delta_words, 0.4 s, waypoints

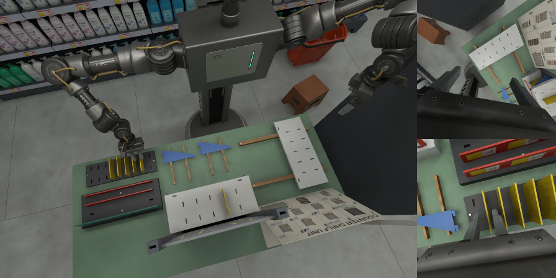R -372 1039 299, 8 93 -36, -97 0 -23, 26. L 516 681 418, 0 100 0, -52 0 -85, 110. Base. Camera 1109, -1 93 36, 100 1 0

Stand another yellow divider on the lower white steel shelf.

R right 1 down 55 tipaway 0 L near 1
